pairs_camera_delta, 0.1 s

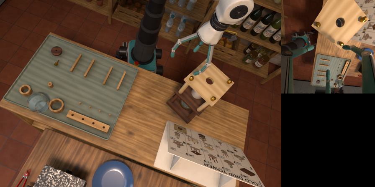R 194 -140 832, -26 40 88, -58 66 -47, 117, tips 0 -65 200, 57 32 200, -56 32 200. Base. Camera 1037, 15 -38 -91

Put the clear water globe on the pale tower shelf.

position x=-71 y=+21 z=+8 rotation rx=+0.7 ry=-3.5 rz=+2.4 grip=+1 index index_x=+0 index_y=+0 index_z=+0 middle middle_x=+0 middle_y=+0 middle_z=+0 | base forward=+0 left=+0 turn_left=+0.0
